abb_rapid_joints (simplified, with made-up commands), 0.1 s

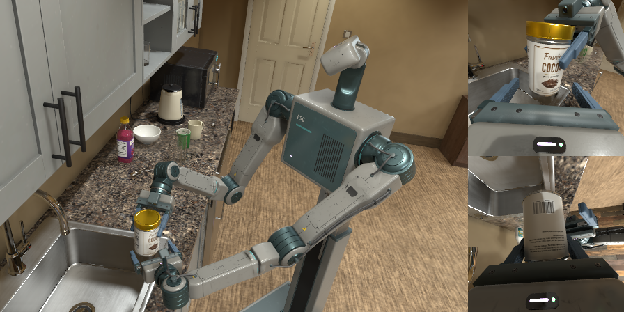R joints 22 7 103 40 -77 -31, 685 -169 215, 64 54 -54, -64 76 0, 76. L joints 45 -14 40 -110 89 -94, 685 -133 161, -18 -97 -17, -98 18 0, 110. Torso joints 918. Camera 1091 632 1028, -58 -64 -50, -78 62 11
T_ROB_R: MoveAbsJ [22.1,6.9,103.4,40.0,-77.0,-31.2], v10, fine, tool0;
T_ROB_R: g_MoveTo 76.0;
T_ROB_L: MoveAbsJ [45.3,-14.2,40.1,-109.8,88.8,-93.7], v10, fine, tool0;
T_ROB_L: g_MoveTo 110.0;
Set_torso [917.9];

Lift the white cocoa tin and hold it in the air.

T_ROB_R: MoveAbsJ [22.1,6.8,103.5,40.0,-77.0,-31.2], v10, fine, tool0;
T_ROB_R: g_MoveTo 65.7;
T_ROB_L: MoveAbsJ [45.8,-17.5,37.7,-111.7,85.6,-94.5], v300, fine, tool0;
